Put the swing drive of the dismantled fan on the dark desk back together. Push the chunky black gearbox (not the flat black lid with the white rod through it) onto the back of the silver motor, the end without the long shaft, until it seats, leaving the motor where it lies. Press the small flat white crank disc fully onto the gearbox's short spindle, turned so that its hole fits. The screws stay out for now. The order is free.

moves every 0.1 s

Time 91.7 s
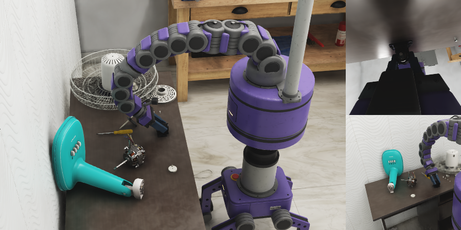C540 R498872680570571510485500599033e482775676

hold
hold
R500491499498499504500
R499484497496498508500
R499484496494496511500
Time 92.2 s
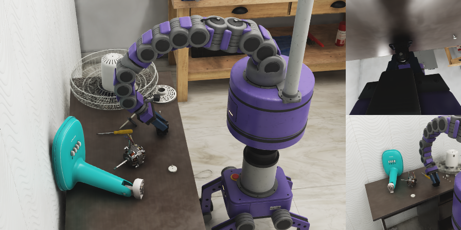C540 R498868679564576509483503598032e483768676

R497489495493494514500
R496492494492494515500
R497492493492494516500
R497493491492494516500
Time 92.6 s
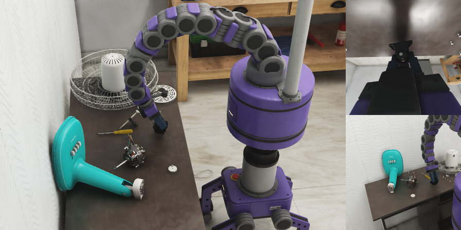C540 R496865676544590504472509596032e489754676

R497494490492494516500
R496496489492494516500
R497497489492494515500
R496497489491494515500
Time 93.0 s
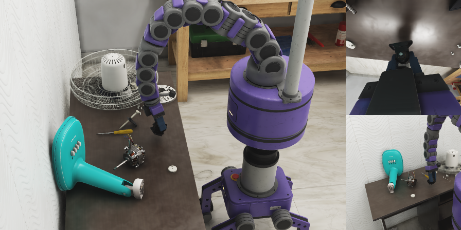C540 R495864671523597496461513591032e496745678

R495497489491494516500
R497499488492494516500
R496500488492494516500
R497501489491494515500
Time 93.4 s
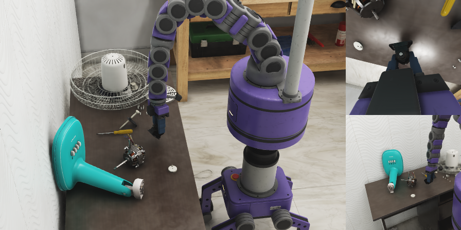C540 R493865666500599484449514585032e502743684

R496501490491495515500
R497503489491494516500
R496503490492494516500
R496504490492494515500
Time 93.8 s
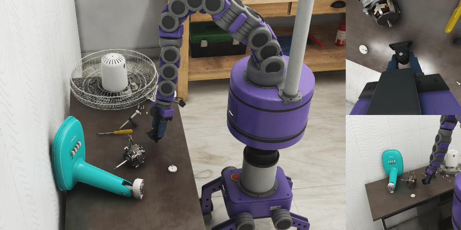C540 R491866661480594471439511579032e506748695

R495504491491494516500
R495504492491494516500
R497504493491494516500
R497505494491494516500
